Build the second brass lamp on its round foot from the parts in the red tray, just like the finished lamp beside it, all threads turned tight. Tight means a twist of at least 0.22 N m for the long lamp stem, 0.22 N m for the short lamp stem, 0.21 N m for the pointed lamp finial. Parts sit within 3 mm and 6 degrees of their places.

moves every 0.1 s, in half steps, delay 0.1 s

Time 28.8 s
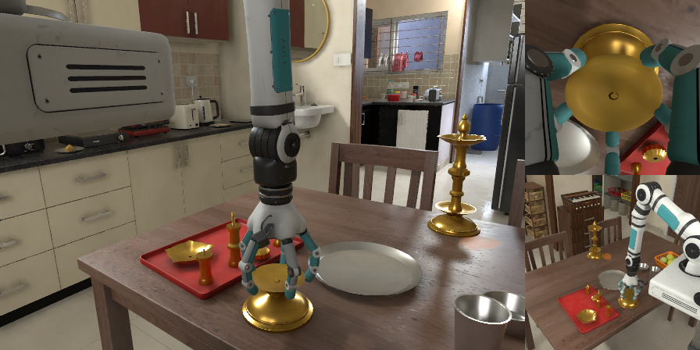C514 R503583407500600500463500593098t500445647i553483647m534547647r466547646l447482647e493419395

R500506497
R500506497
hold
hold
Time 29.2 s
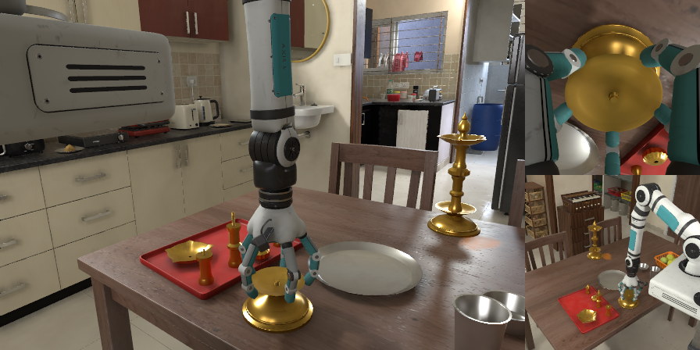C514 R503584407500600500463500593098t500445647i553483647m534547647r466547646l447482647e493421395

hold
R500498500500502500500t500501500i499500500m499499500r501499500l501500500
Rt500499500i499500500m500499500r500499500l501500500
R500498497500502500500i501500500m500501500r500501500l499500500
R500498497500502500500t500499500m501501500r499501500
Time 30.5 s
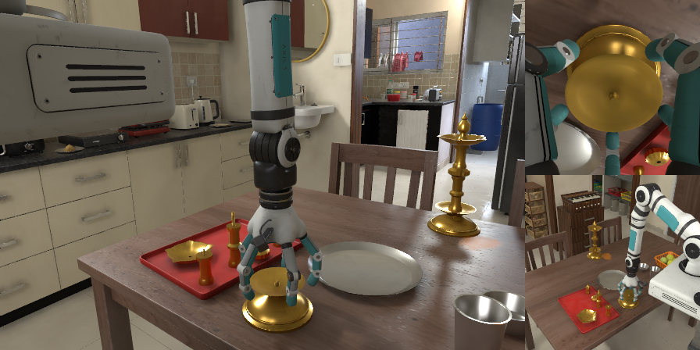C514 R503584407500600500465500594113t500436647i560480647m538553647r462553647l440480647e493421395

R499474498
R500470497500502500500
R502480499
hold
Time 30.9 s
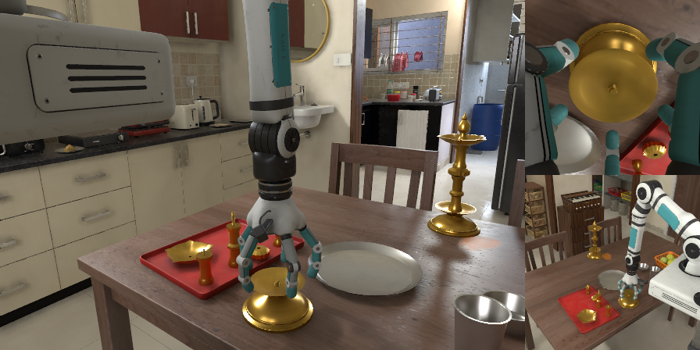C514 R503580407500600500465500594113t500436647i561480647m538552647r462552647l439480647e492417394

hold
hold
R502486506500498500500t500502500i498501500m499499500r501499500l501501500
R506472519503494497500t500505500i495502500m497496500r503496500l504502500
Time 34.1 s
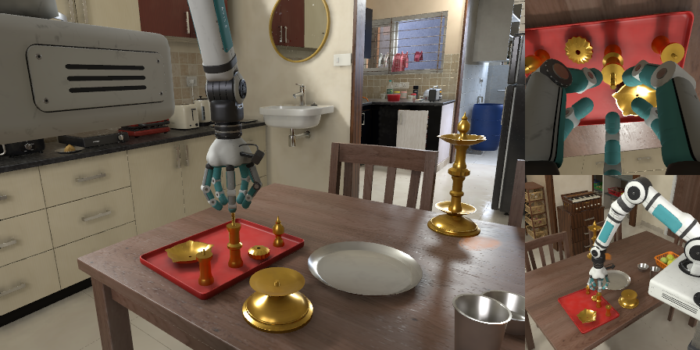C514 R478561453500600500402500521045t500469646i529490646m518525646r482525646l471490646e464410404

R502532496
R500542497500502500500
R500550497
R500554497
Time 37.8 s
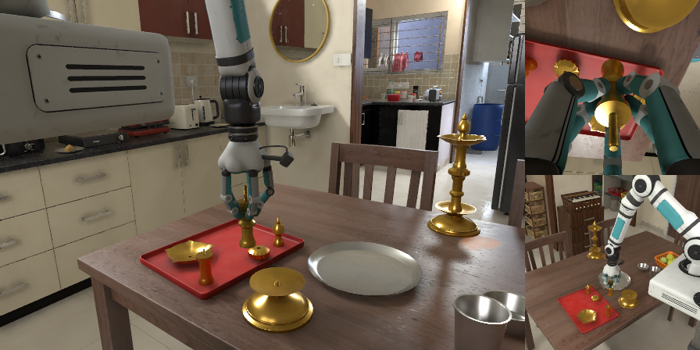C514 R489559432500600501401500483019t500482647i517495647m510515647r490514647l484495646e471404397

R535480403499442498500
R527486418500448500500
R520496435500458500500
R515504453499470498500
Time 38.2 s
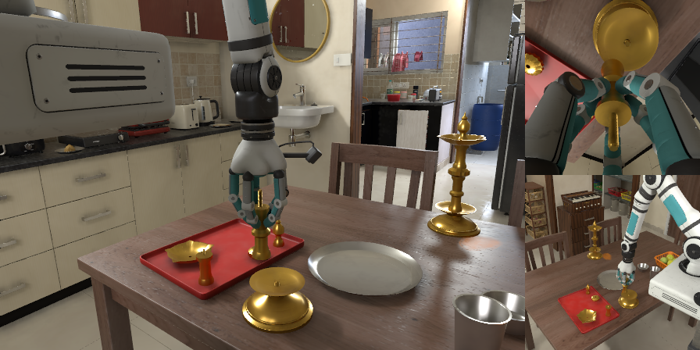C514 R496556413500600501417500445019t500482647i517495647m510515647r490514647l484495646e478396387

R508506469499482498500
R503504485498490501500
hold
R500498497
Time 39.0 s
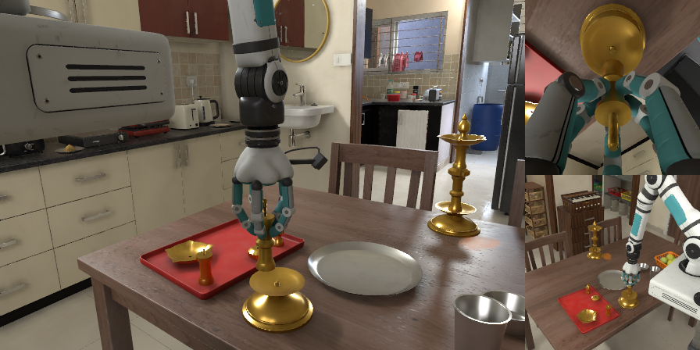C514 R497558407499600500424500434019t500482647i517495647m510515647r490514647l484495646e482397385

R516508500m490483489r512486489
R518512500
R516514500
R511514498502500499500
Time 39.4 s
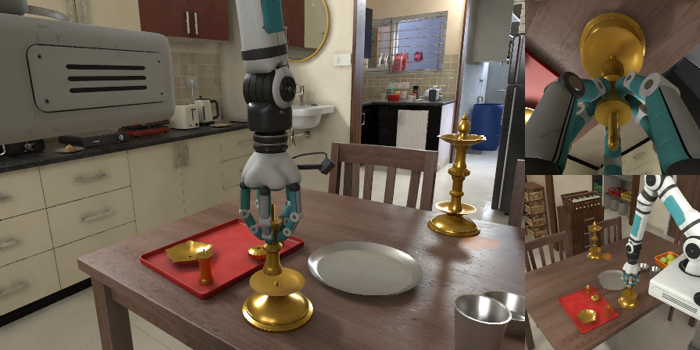C514 R501561408499600500424499434019t500482647i517495647m510515647r490514647l484495646e484399385

R507510499
R502506499
R500504497
R500502497
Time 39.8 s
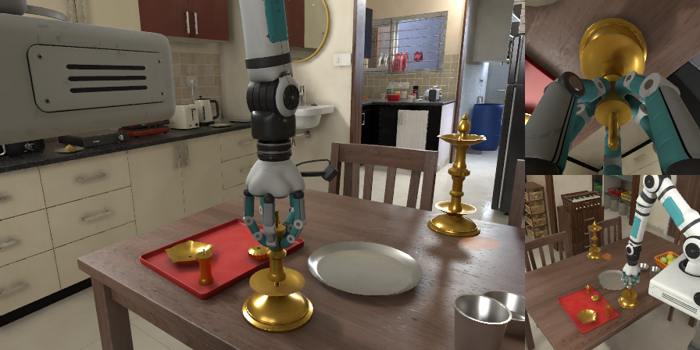C514 R502564408500600500424500434019t500482647i517495647m510515647r490514647l484495646e486402387

R502502499
R499502498
R499502498
R499502498
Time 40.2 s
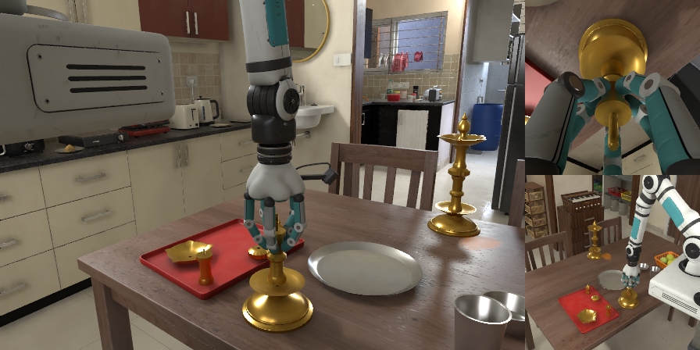C514 R502565408500600500424500434019t500482647i517495647m510515647r490514647l484495646e487404387

R500502497
R500504497
hold
hold
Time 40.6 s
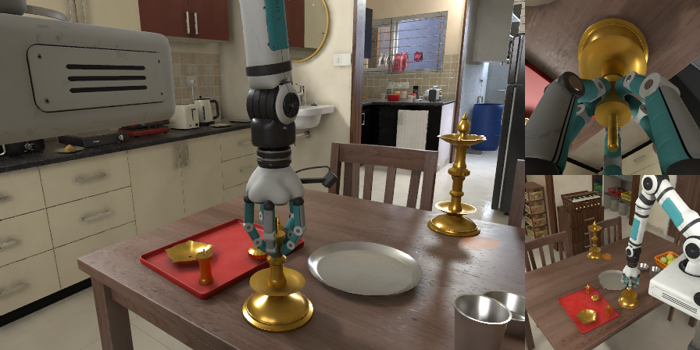C514 R502566408500600500424500434019t500483647i517495647m510515647r490514647l484495646e488405388

hold
R500496500500544500500
R500496500500588500500
R500496500500602500500
R502496499500604500500l514503492
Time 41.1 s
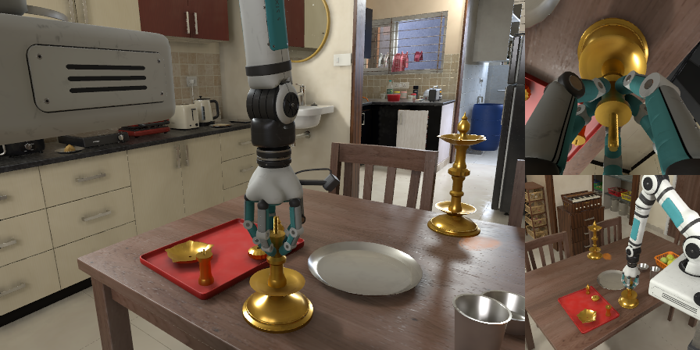C514 R502566408500600500407500462019t500483647i517494647m511515647r491514647l484495646e487405388

R502496499500604500500
R500496497500604500500
R500496497500604500500
R499496498500604500500
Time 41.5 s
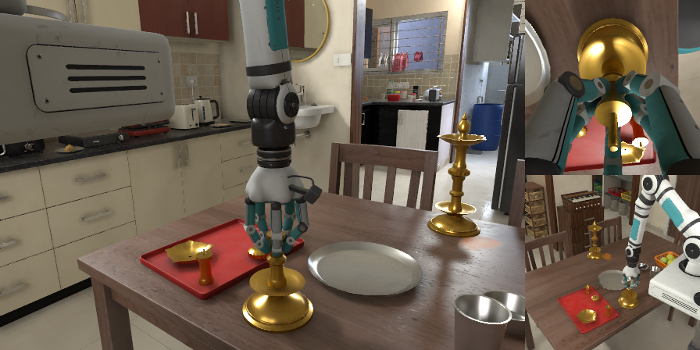C514 R502566408500600500408500539019t500482647i518494647m511514647r491514647l484495646e487405388

R499496498500602500500
R499496498500602500500
R499496498500604500500
R499496498502604499500
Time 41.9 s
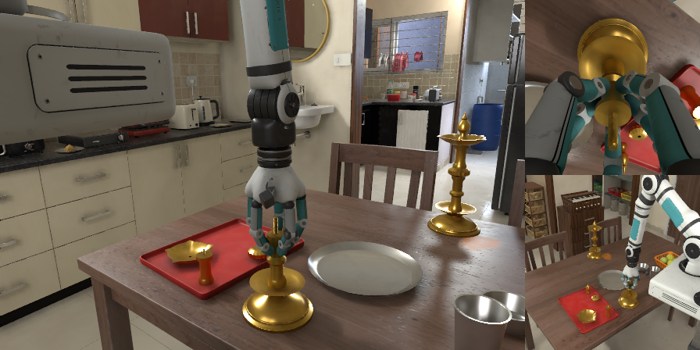C514 R503567408500600500462500593019t500482647i517494647m511514647r491514647l484495646e487405388

R499496498502604499500
R499496498501604502500
R499496498501604502500
R499496498500604500500
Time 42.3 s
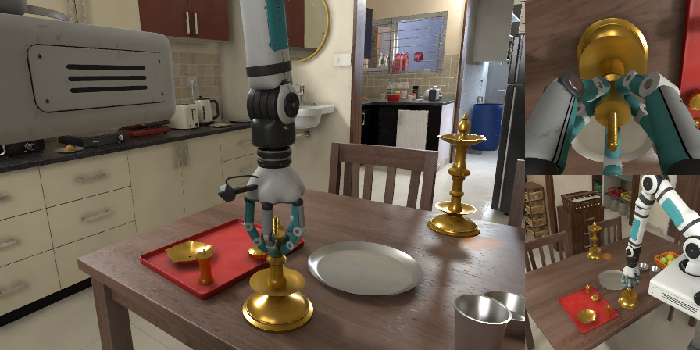C514 R503567408500600500539500592019t500482647i517494647m510514647r490514647l484495646e488405388

R497496500500602500500
R497496500500602500500
R497496500500604500500
R497496500502604499500
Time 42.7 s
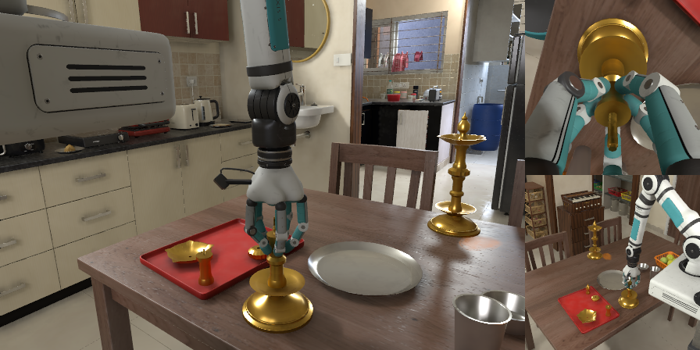C514 R502567407500600500593500538019t500482647i517494647m510514647r490514647l484495646e488405388

R497496500502604499500
R498496501500604500500
R500496500500604500500
R498496501500604500500
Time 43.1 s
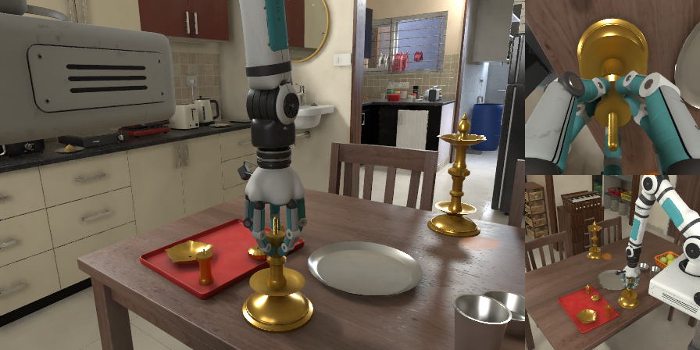C514 R502567407500600500592500460019t500482647i517495647m510515647r490514647l484495646e487405388

R498496501500604500500
R500496500502604499500t501513493i483506490m489484489r511485490l515502492
R500496500502602499500
R500496500500602500500
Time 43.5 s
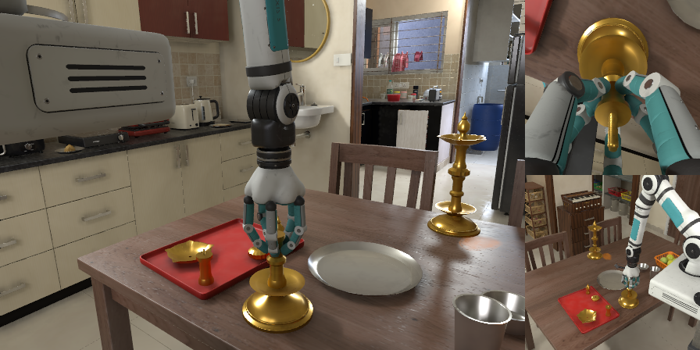C514 R502567407500600500537500407019t500482647i517495647m510515647r490514647l484495646e487405388

R500496500500604500500
R500496500500598500500
R500496500500560500500
R500496500500520500500
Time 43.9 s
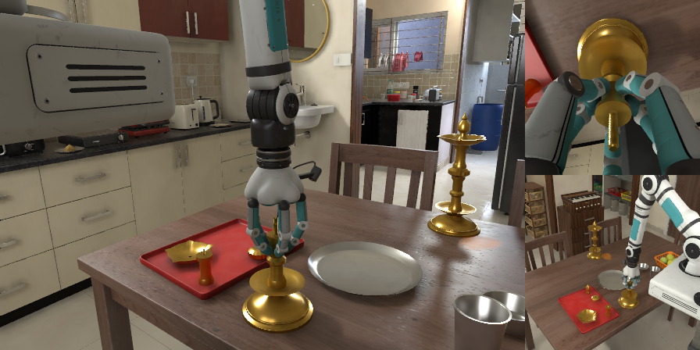C514 R502567408500600500462500407019t500482647i517495647m510515647r490514647l484494646e487405388

hold
hold
R500498500t500507497i491503496m494491495r506492495l508501496
Rt500499500i499500500m500499500r500499500l501500500
R502498499502496499500i501500500m500501500r500501500l499500500
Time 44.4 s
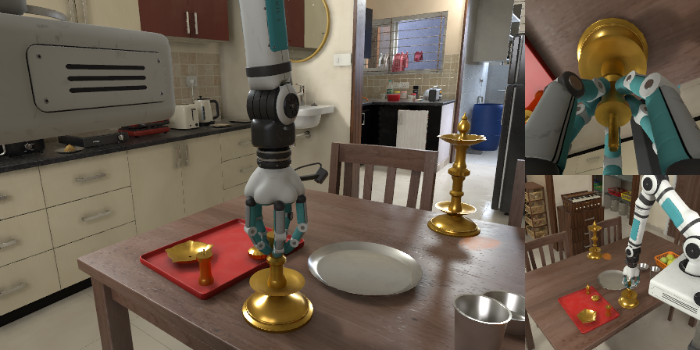C514 R502567408500600500454500411020t500482647i518495647m510515647r490514647l484494646e487405389

R502500499502486499500r500501500
R502500499500450500500t500499499i501500499m500500499r500500499l499499499
R500500497500414500500i501499499m501500499r500500499
R500498497500398500500t500496500i503498500m503502499r499502499l496499500
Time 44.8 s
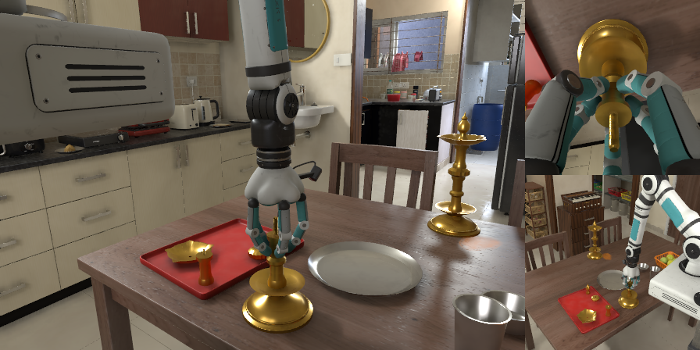C514 R502567408500600500479500402024t500481647i519495647m511517648r488516647l482494646e487405389

R500498497500396500500r499503499
R499498498500396500500i502499500r498503499l498500500
R499500498500396500500r499501500
R500498497500396500500
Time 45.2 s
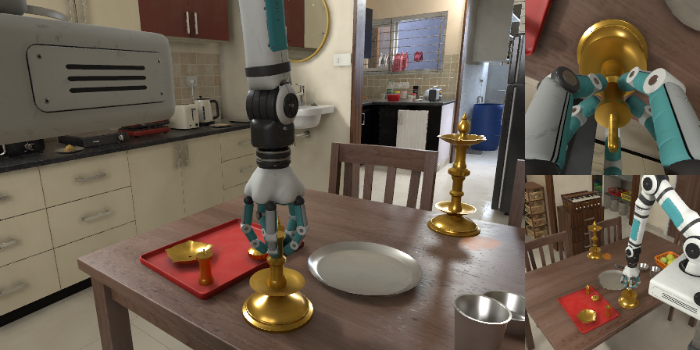C514 R502567408501600500554500416030t500477647i522493647m513519647r487519646l479493646e487405389

R500498497500396500500m500499500
R500498497500396500500l500500501
R500498497498396501500
R500498497498396501500
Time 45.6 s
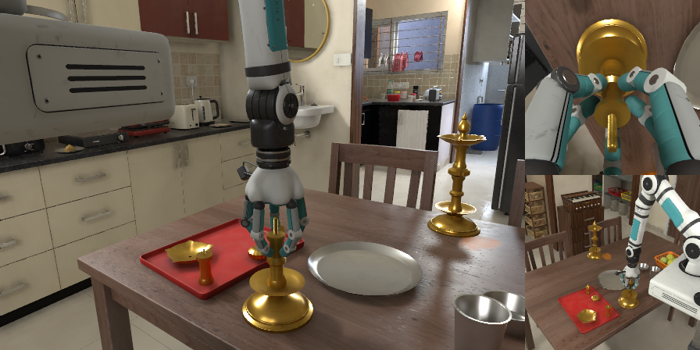C514 R502567408500600500598500480030t500477647i522493647m514519647r487519647l479493646e487405389

R500500500500396500500
R499500498501396502500
R500498497500396500500
R500498497500394500500
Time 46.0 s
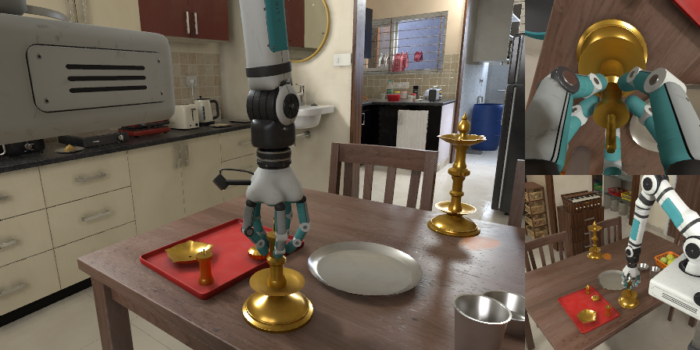C514 R502567408500600500583500555030t500477647i522493647m514518647r487519647l479493647e488405389

R499498498500394500500
R502498499500396500500
R500498497500396500500
R500498497500396500500
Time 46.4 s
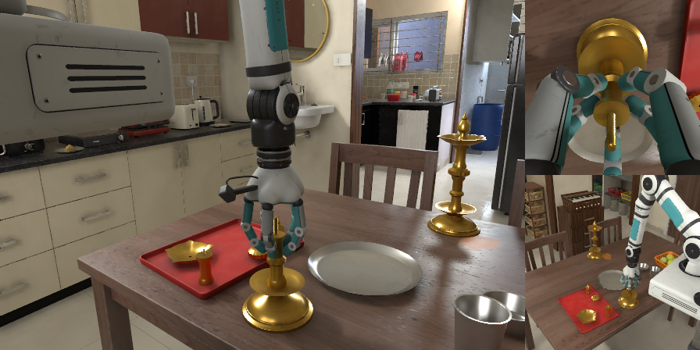C514 R502567408500600500518500598030t500477647i522493647m514518647r487519647l479493647e487405388

R499498498500396500500
R500498500500396500500
R502500499500396500500
R500500497500396500500
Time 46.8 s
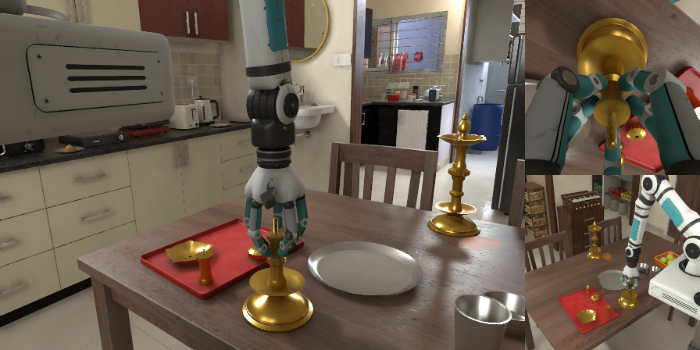C514 R502567408500600500442500582030t500477647i522493647m514518647r487519647l479493647e487405389

R500498497500396500500
R499498498500396500500
R499498498500396500500
R500498497500396500500
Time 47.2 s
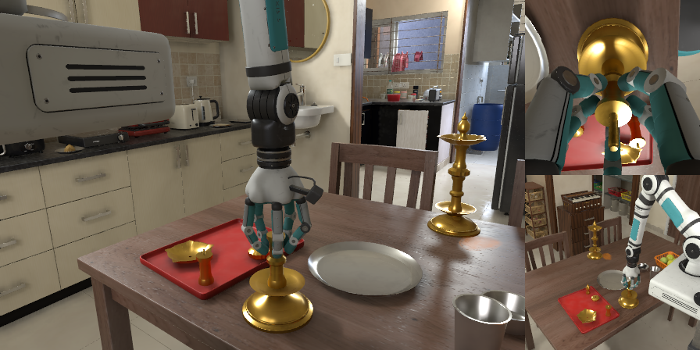C514 R502567408500600500401500516030t500477647i522493647m514518647r487519647l479493647e487405389

R500498497500396500500
R500498497501396502500
R500500497501424502500
R500500497500464500500
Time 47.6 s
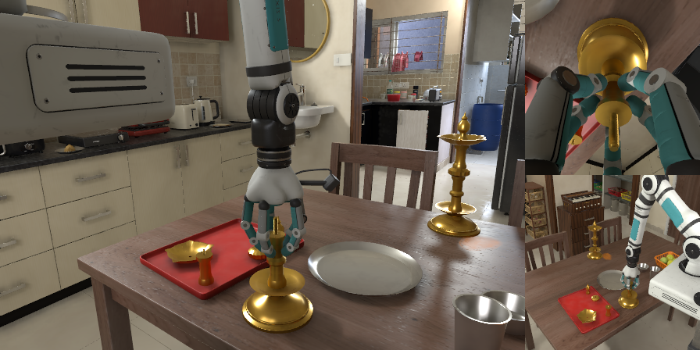C514 R502567408500600500417500444030t500477647i522493647m514518647r487519647l479493647e488405388

hold
hold
Rt500501500i499500500l501500500
Rt500504500i496501500m497497500r502497500l504501500
R499498498502502499500t500508500i493502500m495494500r504494500l505502500
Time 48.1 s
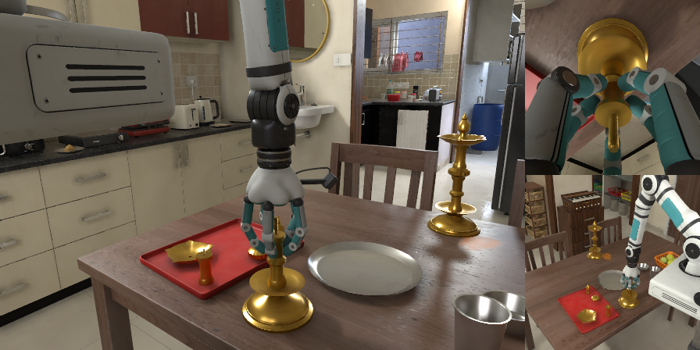C514 R502567408500600500422500437029t500477647i522493647m514518647r487519647l479493647e488405389

R499498498502506499500t500506500i495502500m497496500r506491500l506502500
R500498497500514500500t500501500i499500500r503495500l506502500
R500498497500548500500t500504498i496502498m497496498r502498498l504501498
R500500497500584500500t500507496i491504495m494492495r504494495l508502495
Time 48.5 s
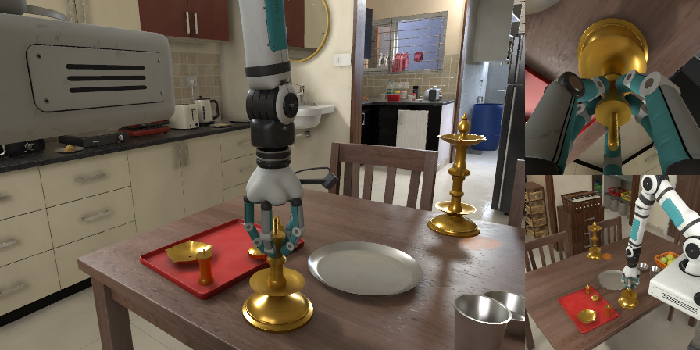C514 R502567408500600500416500445022t500481648i519493648m512516648r490515648l483495648e487405388

R500500497500600500500t500511494i486506492m491489492r506490492l512503492
R500498497501604502500t500511494i486506492m491489492r507489493l513503492
R500498497501604502500l513502493
R499498498500604500500t500510495
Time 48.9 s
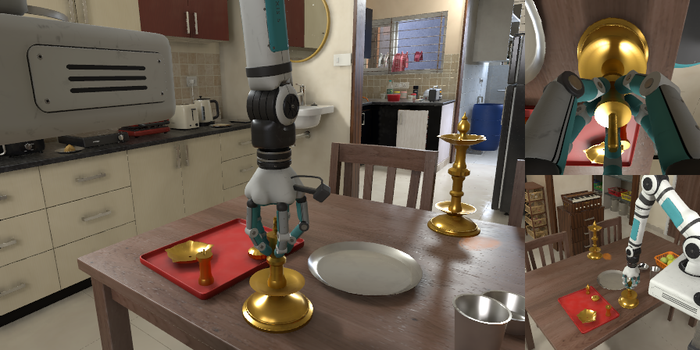C514 R502567408500600500402500517020t500482647i517494647m511515647r490514646l483495647e488405388

R499498498500604500500m492489493
R499498498500604500500
R499498498500604500500
R499498498500604500500
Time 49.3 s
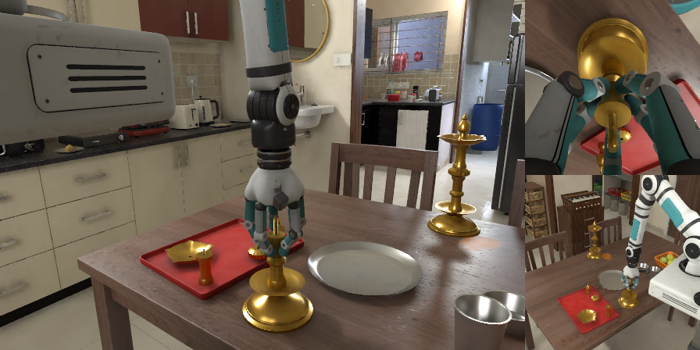C514 R502567408500600500443500582020t500482647i517494647m511514647r490514646l483495647e488405389

R499498498500604500500i488506493r506490493l514501493
R499498498500604500500
R499498498501604502500
R499498498501604502500
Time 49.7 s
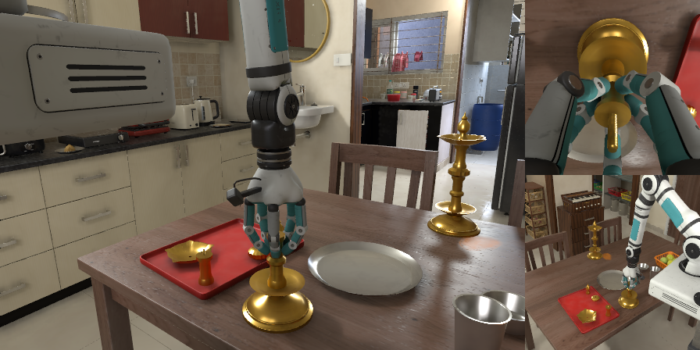C514 R502567408500600500518500598020t500482647i517494647m510515647r490514646l483495647e488405389

R499498498500604500500
R499498498500604500500
R499498498500604500500
R499498498500604500500
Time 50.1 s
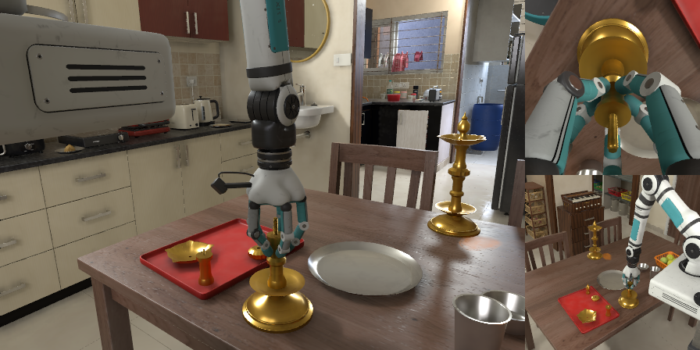C514 R502567407500600500583500556020t500482647i517494647m510515647r490514646l483495647e488405389

R498498501500604500500
R500498500502604499500
R500496500502604499500
R500496500500604500500
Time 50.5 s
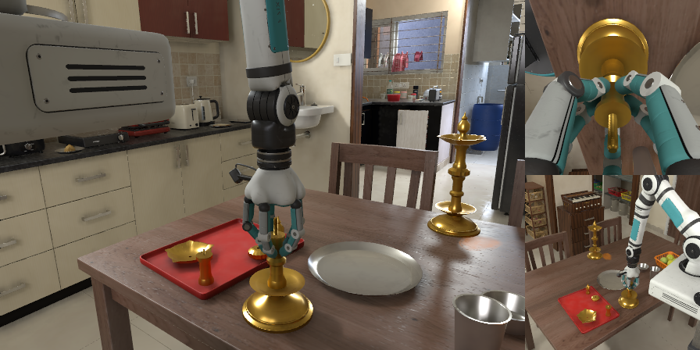C514 R502567407500600500598500481020t500482647i517494646m510515647r490514646l483495647e488406389

R500498500500604500500
R500498500502604499500
R500496500502604499500i488504494l514500492
R500498500500604500500
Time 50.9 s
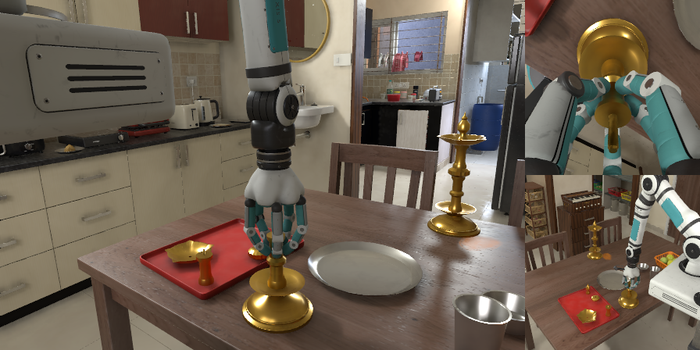C514 R502567408500600500555500417020t500482647i517494646m510515647r489514646l483495647e488406389

R500498500500604500500
R500496500500604500500
R500496500500604500500
R502498499500578500500
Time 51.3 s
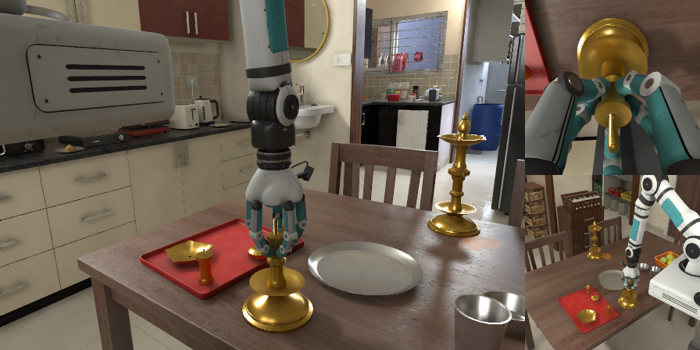C514 R502567408500600500489500401020t500482647i518494647m511515647r490515646l484494646e488406389

R500498497502534499500
R499496498502508499500
Rt500509496i490504495m494490495r506491495l512501495
Rt500507496i491503495m494492495r504493496l510501495
